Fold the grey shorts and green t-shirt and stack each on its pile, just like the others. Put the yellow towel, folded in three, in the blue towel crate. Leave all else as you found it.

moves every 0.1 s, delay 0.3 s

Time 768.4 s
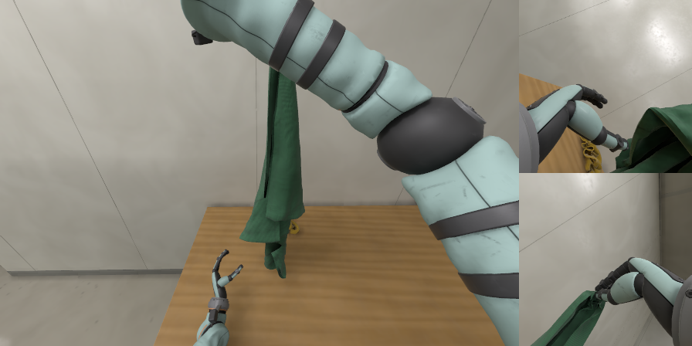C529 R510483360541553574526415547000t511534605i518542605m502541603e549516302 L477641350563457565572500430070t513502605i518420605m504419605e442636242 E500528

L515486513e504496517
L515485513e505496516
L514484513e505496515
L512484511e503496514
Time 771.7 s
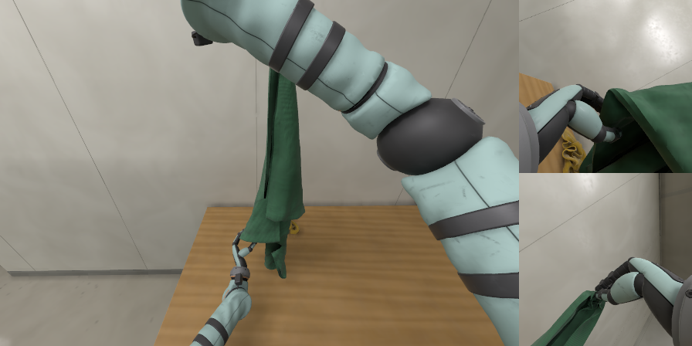C529 R510483360541553574526415547000t511534605i518542605m502541603e549516302 L492626364563458565572500430032t513485605i517439605m504441605e448631258 E500528

Lt500495500i500506500m499505500
Lt500495500i500506500m500505500
Lt500494500i500506500m500506500
Lt500494500i500506500m500506500
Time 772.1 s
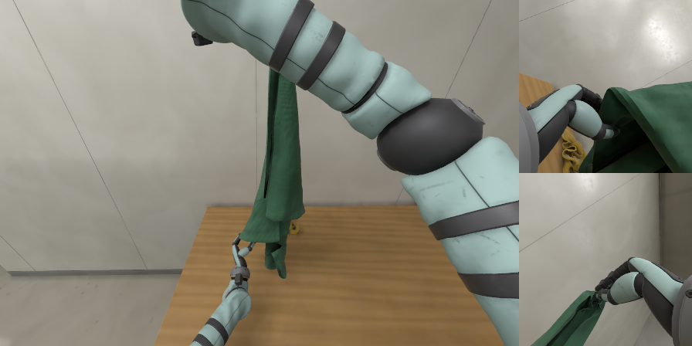C529 R510483360541553574526415547000t511534605i518542605m502541603e549516302 L492626364563458565572500430020t513480605i517447606m503447605e448631258 E500528

Lt500494500i500506500m500506500
Lt500494499i500507499m500506499
Lt500494500i500507499m500506500
Lt500495500i500506498m500506500
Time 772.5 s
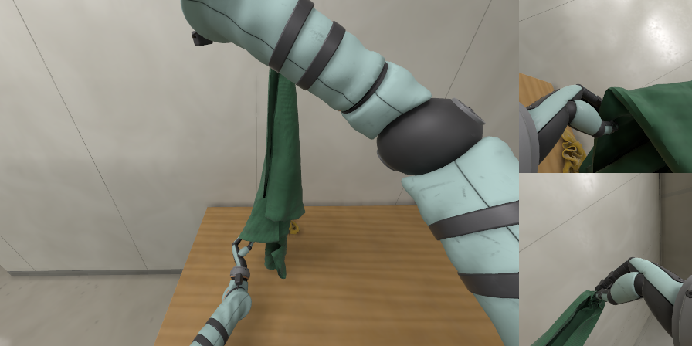C529 R510483360541553574526415547000t511534605i518542605m502541603e549516302 L492626364563458565572500430007t513474605i517453606m503454606e448631258 E500528

Lt500494500
Lt500490497i499506498m501504498
Lt502477491i498513494m501508495
Lt504467485i497519490m501511493
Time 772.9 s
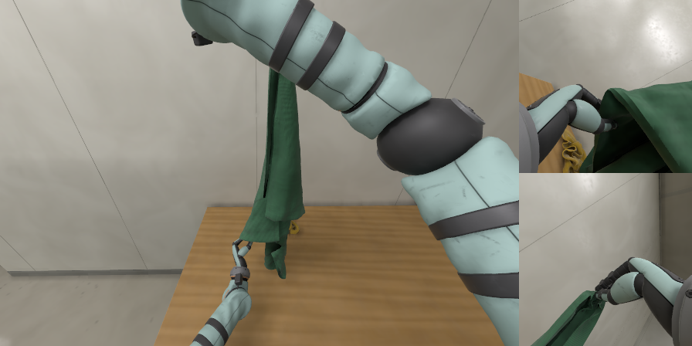C529 R510483360541553574526415547000t511534605i518542605m502541603e549516302 L492626364563458565572500430000t513472606i518459605m503459607e448631258 E500528

Lt504465483i497521488m502512493
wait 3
Lm502511493
hold
hold
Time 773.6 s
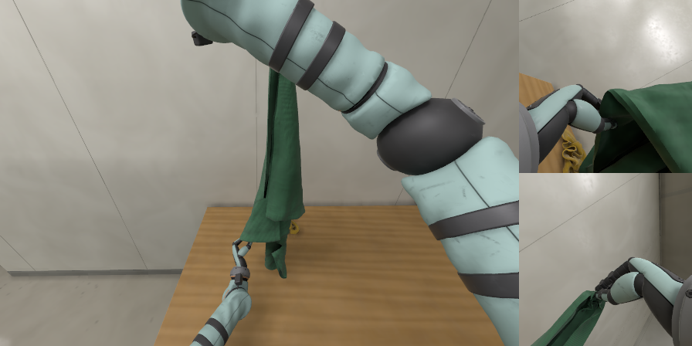C529 R510483360541553574526415547000t511534605i518542605m502541603e549516302 L492626364563458565572500430000t513471606i518459605m503461606e448631258 E500528

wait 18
R506498498500499500500 L494495499499501502500
R512498498499499500500e513499500 L487490497498502505500e481504494
R515498499498499501500e516499500 L482488496497503506500
R517498498498498501500 L480487496497504507500
R519498498498498501500 L478484496496505508500
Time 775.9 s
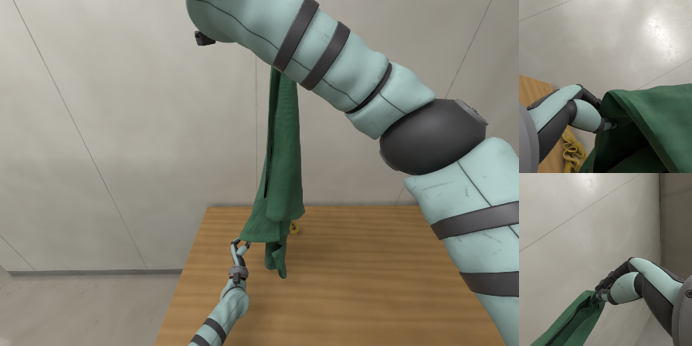C529 R512483360540554574525416547000t511534605i518542605m502541603e551517302 L490625364565460565571501430000t513471606i518459605m503461606e447632257 E500528

R521498499498498501500 L477482495496505508500
R523498499498497501500 L475480495496505509500
R524499499498497502500 L474477496495506510500
R525499499497497502500 L472475495494507511500e507502493
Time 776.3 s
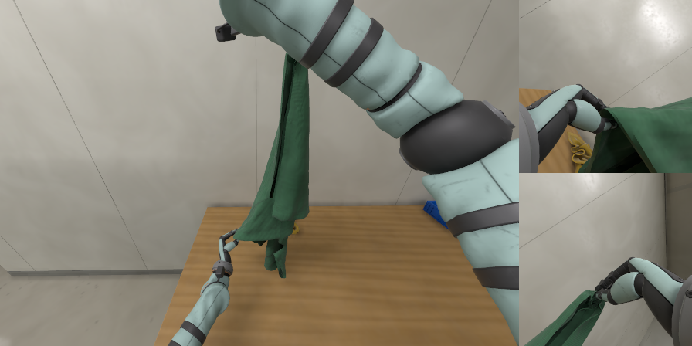C529 R520483360538557573525418551000t511534605i518542605m502541603e558517303 L481620363573472562566504425000t513471606i518459605m503461606e439634252 E500528

R526499499497497501500 L471473495494507512500e494500501
R525500499497497501500 L472473495494506513500e475498509
R524499498497497502500e524502495 L473472496494506513500e457493514
R522500499496497502500 L473470497495506512500e449488518
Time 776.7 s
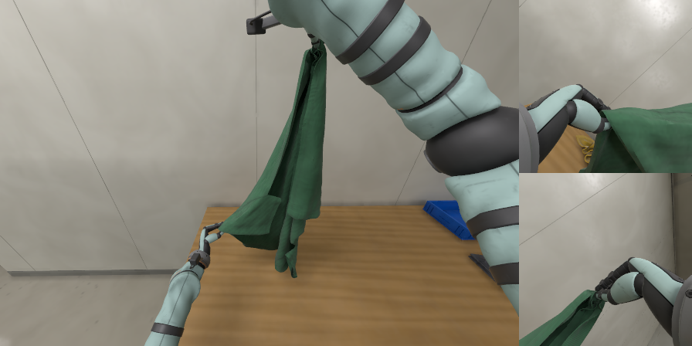C529 R530483361533560573524420555000t511534605i518542605m502541603e568519303 L469610361582489557557507418000t513471606i518459605m503461606e439635247 E500528

R521500498496497501500 L474469496496506512500
R521502498496497501500 L476468496497506513500
R522503497496497502500 L478466497498505513500
R522505497496497502500 L479465497499505512500
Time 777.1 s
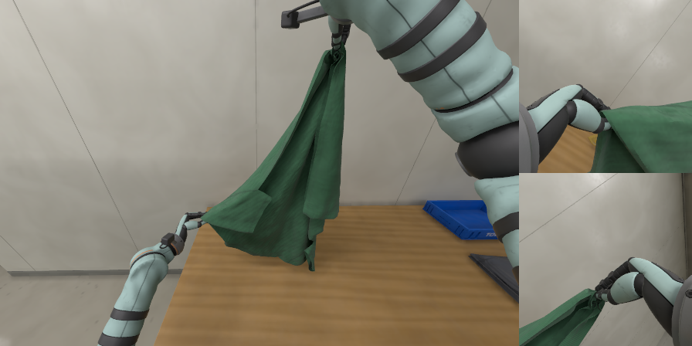C529 R540484361527565571523424561000t511534605i518542605m502541603e578520301 L457599360587510549548510413000t513471606i518459605m503461606e423632252 E500528

R522507497496497501500 L479464497499505513500
R520509496496497501500 L479463497498505513500
R519510496496498501500 L481462497498505512500
R517510496496498501500 L482462497499505512500e472460516
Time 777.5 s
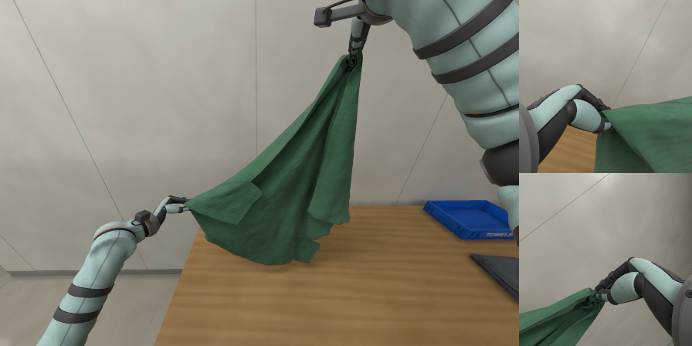C529 R550487360522570568521428566000t511534605i518542605m502541603e587522299 L447585358586529541538516409000t513471606i518459605m503461606e404621260 E500528

R516511495496497502500 L484462497499504513500e476459516
R515512496496497502500 L487461497499504513500e479457515
R514512496495498501500 L490461497499504513500e483458514
R512512497495498501500 L491461496501503512500e488460512
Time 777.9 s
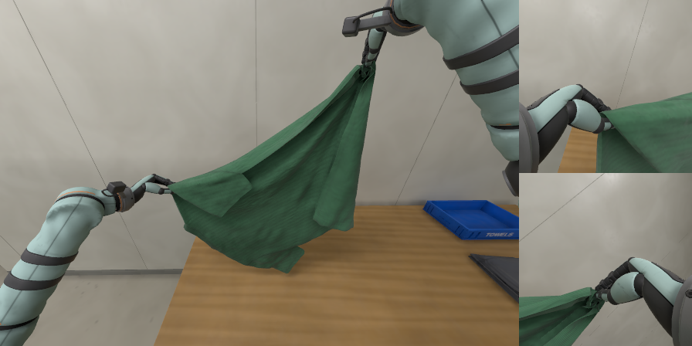C529 R557492359518574565520433571000t511534605i518542605m502541603e595526297 L438569357582547534528520406000t513471606i518459605m503461606e388604267 E500528

R511514497495498501500t505530484 L491462496502502512500e491462511
R510516496494498501500 L492461496502502512500e493463510
R510518496494498501500 L493460496502502512500e497463512
R509518497495498502500 L494462496502502512500
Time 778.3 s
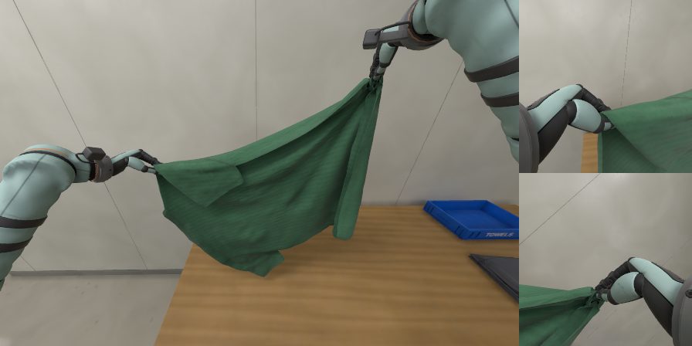C529 R563499358514579560518438577000t511534605i518542605m502541603e601530294 L432553356573562530519524405000t513471606i518459605m503461606e380586273 E500528

R508518497495498502500 L496464496502502511500
R507517497495498501500 L497467496503502510500
R505515497496498500500 L497470496502501509500
R504514497497498501500 L498473497502501508500
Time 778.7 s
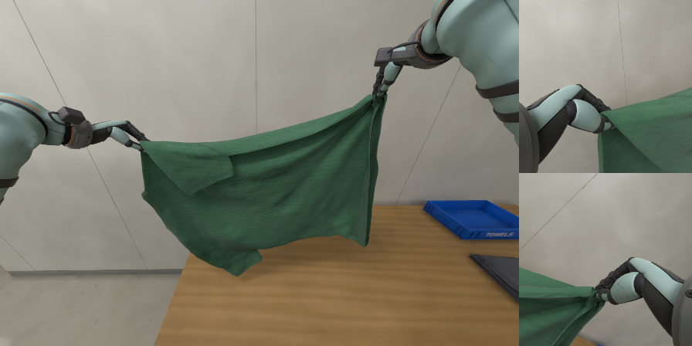C529 R566508357511584554517445582000t511535605i518542605m502541604e606534292 L429537355561574530511529405000t512471606i518459605m503461606e378569277 E500528

R503513497497499501500 L499475497502501507500
R502511498497499501500 L500478497501501506500
R502509498497499500500 L500481497501501505500
R501505498 L500489498501500503500
